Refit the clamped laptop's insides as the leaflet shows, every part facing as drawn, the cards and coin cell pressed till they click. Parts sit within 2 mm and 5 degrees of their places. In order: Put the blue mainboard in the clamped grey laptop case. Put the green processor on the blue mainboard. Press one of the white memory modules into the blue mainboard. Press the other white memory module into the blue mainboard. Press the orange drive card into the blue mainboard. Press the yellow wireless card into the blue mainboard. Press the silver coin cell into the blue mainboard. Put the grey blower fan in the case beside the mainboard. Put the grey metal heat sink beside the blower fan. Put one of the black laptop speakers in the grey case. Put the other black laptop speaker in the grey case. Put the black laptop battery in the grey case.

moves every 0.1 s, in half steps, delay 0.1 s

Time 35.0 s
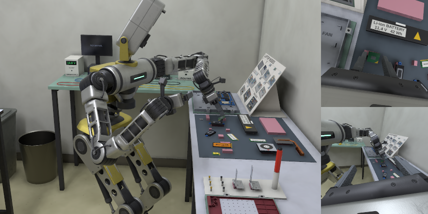C519 R516602577538508592587464467110e447648542 L577645652555584498495501400044e554593725

hold
L501512503
L499524502502502501500
L500524500
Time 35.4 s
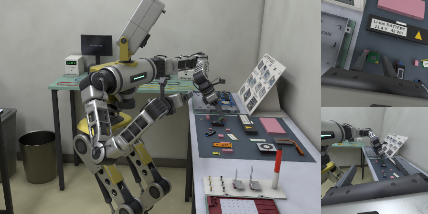C519 R516602577538508592587464467110e447648542 L577647653554584498495501400044e553593725

L500518500
L500514500
L500512500
L500508500
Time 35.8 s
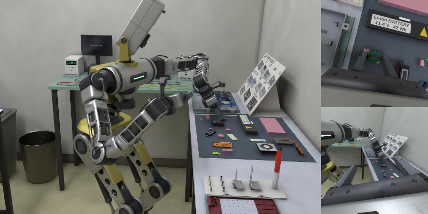C519 R516602577538508592587464467110e447648542 L577651653554584498494502400044e554594725

L500504500
hold
hold
L500504500499500502490
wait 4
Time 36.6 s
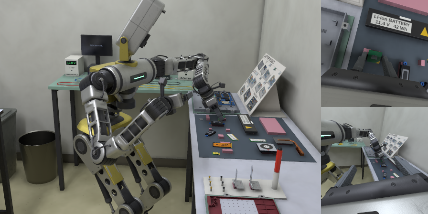C519 R516602577538508592587464467110e447648542 L577651653554584498494502400044e554595725

hold
hold
L501500498
L503494499
L503482499
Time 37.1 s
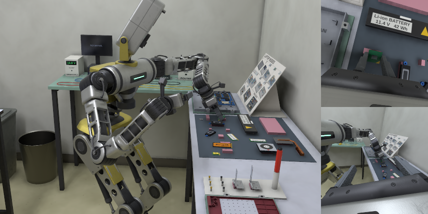C519 R516602577538508592587464467110e447648542 L576651653554584498494502400036e554595725

L500472500
L500470500
L500472500
L500482500
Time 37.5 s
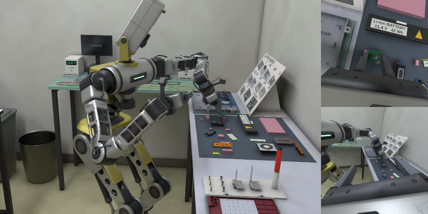C519 R516602577538508592587464467110e447648542 L577645653554584498494501400036e553593725

hold
hold
hold
L510496507499506502500
L518490516501514506500
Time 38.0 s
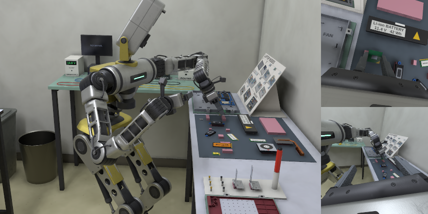C519 R516602577538508592587464467110e447648542 L577644653554584498494501400036e553593725

L521492533502524508500
L518498543502532511500
L509500551502536511500
L501500553504536512500
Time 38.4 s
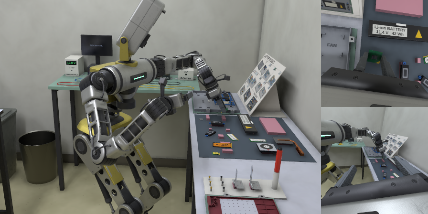C519 R516602577538508592587464467110e447648542 L580643657549587492481501402036e545594735

L498500554504536512500e437516545
L504500553506538513500e448518533
L509500551507538512500e459514523
L511500550508536510500e472508513
